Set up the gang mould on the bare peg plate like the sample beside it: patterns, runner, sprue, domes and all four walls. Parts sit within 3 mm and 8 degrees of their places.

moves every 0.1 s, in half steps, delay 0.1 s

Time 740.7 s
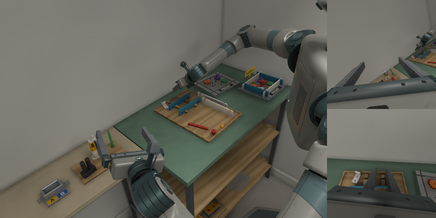C536 R497702584458569558581500558030e597629583 L456621399460507591588530537128e538676312

R408520423499522499500
R432534441499516499500
R460544463500510500500
R483540483
hold
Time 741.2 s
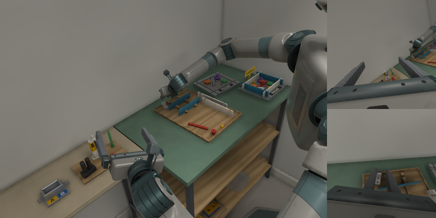C536 R480706570468571563589500546030e573638570 L456621398460507591588530537128e539676312

hold
hold
hold
hold
hold
hold
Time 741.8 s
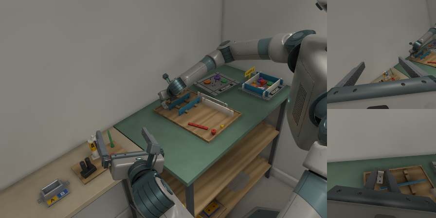C536 R479710569468571563589500546030e572640569 L456621398460507591588530537128e539676312

hold
R503498503
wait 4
R500508500500498500500
R500518500
R500532500
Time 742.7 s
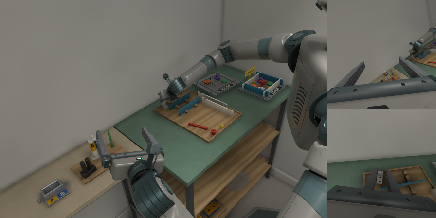C536 R479710570468571563589500546030e572640569 L456621398460507591588530537128e539676312

R500540500500498500500
R500538500
R501530499
R500518497
hold
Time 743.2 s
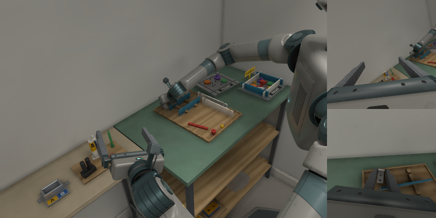C536 R479717570467571563588500547030e572643567 L456621398460507591588530537128e539676312

hold
R503500500500500500488
R503498500
hold
hold
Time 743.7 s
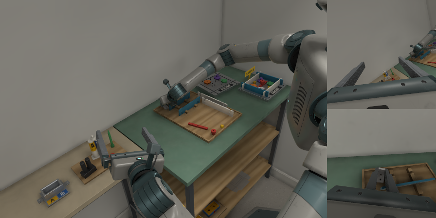C536 R479718570467571563588500547023e572644567 L456621398460507591588530537128e539676312

hold
R501498499500500500493e504512496
R501498499500500500504e511532491
Re520550486
Re521558481
Re524562479
